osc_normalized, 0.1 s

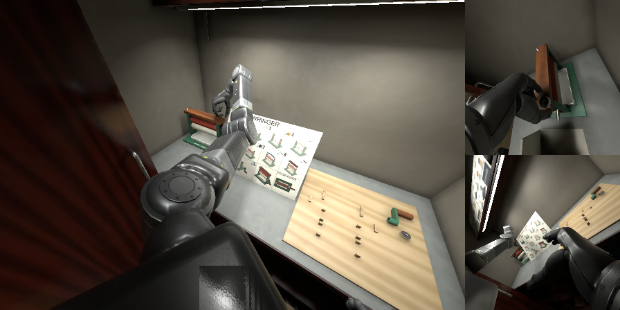R 197 -20 182, -28 96 6, 96 27 3, 96, tips 15 -12 123, 21 106 124, 4 106 125, -13 107 122, -28 104 102. L 317 774 211, 0 0 -100, 77 -64 0, 20, tips 16 -22 125, 15 -71 126, 6 -43 74, -10 -40 66, -21 -39 59. Base. Head 63 41. Camera 28 78 591, 34 67 -66, 89 -45 0

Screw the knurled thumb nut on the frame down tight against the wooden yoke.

[0.000, 0.000, 0.000, 0.000, 0.000, 0.000, -1.00, 0.000, 0.000, 0.000, 0.000, 0.000, 0.000, 0.000, 0.000, 0.000, 0.000, 0.000, 0.000, 0.000, 0.000, 0.000, 0.000, 0.000, 0.000, 0.000, 0.000, 0.000, 0.69, -0.009, -0.041, 0.000, 0.001, 0.023, 0.000, 0.000, 0.000, 0.000, 0.000, 0.000, 0.000, 0.000, 0.000, 0.000, 0.000, 0.000, 0.000, 0.000, 0.000]
